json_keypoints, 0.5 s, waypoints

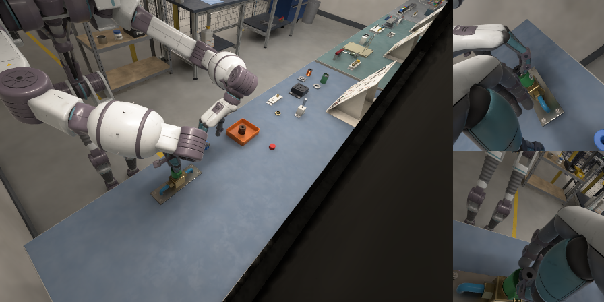R 752 64 130, -1 0 -100, -97 25 1, 18, tips 22 39 154, 33 77 155, 9 79 155. L 747 245 165, 1 0 -100, 0 100 0, 52, tips 21 -22 153, 30 -94 155, 6 -94 155. Camera 1213 -183 804, -43 50 -75, 68 73 9
{"right": {"points": [753.2, 64.1, 249.9, 770.7, 59.3, 129.8, 733.8, 68.7, 130.0], "thumb": [21.7, 39.4, 153.6], "index": [33.3, 76.8, 155.0], "middle": [8.9, 79.0, 154.9]}, "left": {"points": [746.1, 244.9, 285.2, 747.1, 280.8, 165.1, 747.3, 208.5, 165.2], "thumb": [21.3, -21.7, 153.1], "index": [29.7, -94.3, 154.7], "middle": [5.8, -94.4, 154.7]}}

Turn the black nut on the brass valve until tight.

{"right": {"points": [751.6, 64.6, 250.0, 757.3, 54.4, 130.1, 746.6, 74.4, 130.0], "thumb": [23.3, 49.7, 150.7], "index": [32.3, 71.7, 153.4], "middle": [9.0, 72.6, 152.8]}, "left": {"points": [746.3, 244.0, 285.0, 747.3, 279.9, 165.0, 747.5, 207.8, 165.1], "thumb": [21.1, -22.4, 153.1], "middle": [5.6, -94.7, 154.8]}}
